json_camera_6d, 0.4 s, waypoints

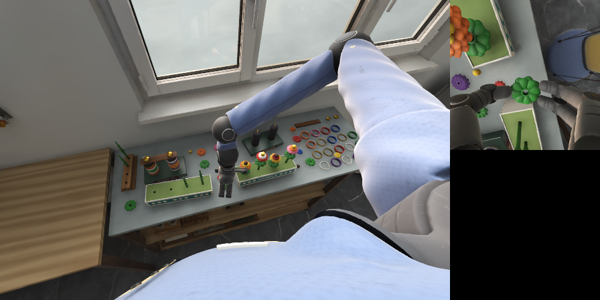R 7 163 885, -1 57 82, -9 82 -56, 46, tips 0 -35 159, 15 33 160, -15 34 160. Base. Head -15 55. Camera 1652, 0 -57 -82
{"arm": {"position": [0.007, 0.163, 0.885], "rotation": [0.995, 0.086, -0.042, -0.094, 0.821, -0.564], "gripper": 0.046, "thumb": [0.000, -0.035, 0.159], "index": [0.015, 0.033, 0.160], "middle": [-0.015, 0.034, 0.160]}, "base": [0.000, 0.000, 0.000], "head": [-0.262, 0.960]}

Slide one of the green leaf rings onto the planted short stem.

{"arm": {"position": [-0.042, 0.094, 0.778], "rotation": [1.000, -0.020, 0.021, 0.029, 0.820, -0.572], "gripper": 0.043, "thumb": [0.000, -0.033, 0.158], "index": [0.015, 0.032, 0.159], "middle": [-0.015, 0.032, 0.160]}, "base": [0.000, 0.000, 0.000], "head": [-0.260, 0.959]}
